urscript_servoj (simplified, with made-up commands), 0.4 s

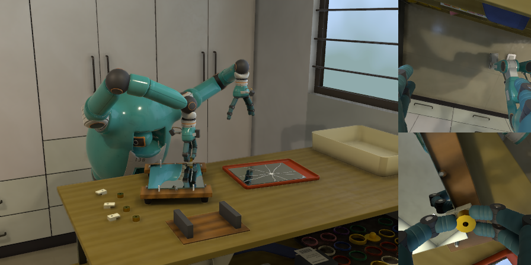R joints 153 41 -108 106 -59 65 134, 431 18 63, 1 0 -100, -62 78 0, 15, tips 0 -17 129, 12 13 129, -12 17 130. L joints 127 137 -70 127 -61 109 -67, 270 450 171, -1 0 -100, 0 -100 0, 126, tips 0 75 145, 12 -74 147, -12 -74 147. Torso joints 340. Base. Camera 1829 -1001 640, -77 59 -26, 61 79 0
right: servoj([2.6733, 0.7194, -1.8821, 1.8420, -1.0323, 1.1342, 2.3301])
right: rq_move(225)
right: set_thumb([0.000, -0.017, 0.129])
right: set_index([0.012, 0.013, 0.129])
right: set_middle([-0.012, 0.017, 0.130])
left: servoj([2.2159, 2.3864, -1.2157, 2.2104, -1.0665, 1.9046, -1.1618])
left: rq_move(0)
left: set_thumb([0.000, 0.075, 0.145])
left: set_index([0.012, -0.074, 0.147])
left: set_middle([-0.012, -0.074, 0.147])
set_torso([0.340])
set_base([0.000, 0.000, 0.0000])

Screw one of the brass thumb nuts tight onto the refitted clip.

right: servoj([2.7071, 0.7029, -1.9237, 1.8317, -0.9950, 1.1052, 2.6040])
right: rq_move(218)
right: set_thumb([0.000, -0.019, 0.129])
right: set_index([0.012, 0.015, 0.129])
right: set_middle([-0.012, 0.019, 0.131])
left: servoj([2.2160, 2.3866, -1.2170, 2.2098, -1.0671, 1.9040, -1.1632])
set_base([0.000, 0.000, -0.0002])
